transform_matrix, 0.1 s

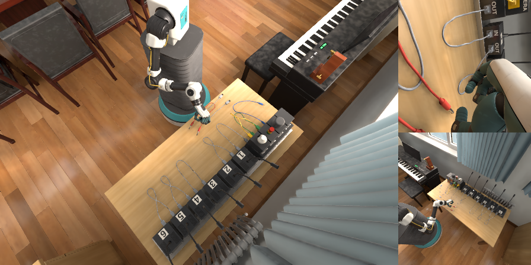R 410 -433 56, 0 -59 -81, 100 1 0, 13, tips 18 27 106, 17 67 108, 6 43 75, -10 40 66, -21 39 60. Base. Camera 624 -871 1199, -16 31 -94, 89 45 0
matrix: -0.004 1.000 0.003 0.410 0.807 0.005 -0.590 -0.433 -0.590 0.000 -0.807 0.056; gripper: 0.013; thumb: 0.018 0.027 0.106; index: 0.017 0.067 0.108; middle: 0.006 0.043 0.075; ring: -0.010 0.040 0.066; little: -0.021 0.039 0.060
base: 0.000 0.000 0.000

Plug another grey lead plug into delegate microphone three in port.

matrix: -0.033 0.999 0.026 0.409 0.800 0.042 -0.599 -0.430 -0.600 0.001 -0.800 0.049; thumb: 0.017 0.027 0.107; index: 0.017 0.068 0.108; ring: -0.010 0.041 0.065
